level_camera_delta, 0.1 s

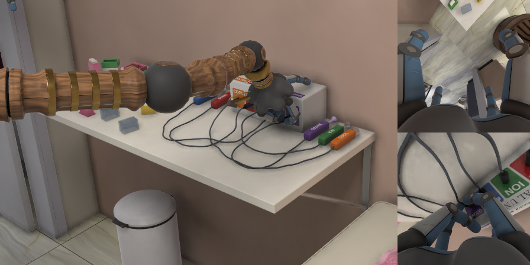R 187 853 1740, 35 86 36, 59 -50 63, 85, tips 0 34 122, 10 0 173, 0 139 161, -11 0 173. L -708 539 2121, 0 100 0, 72 0 -69, 195, tips 0 110 179, 110 0 179, 0 -110 179, -110 0 179. Base. Camera 1783, -3 45 89, 100 7 0

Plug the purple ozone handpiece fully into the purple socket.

R506496506500500500501t500500500i488499492m500501499r513499491 L500500499500500500500
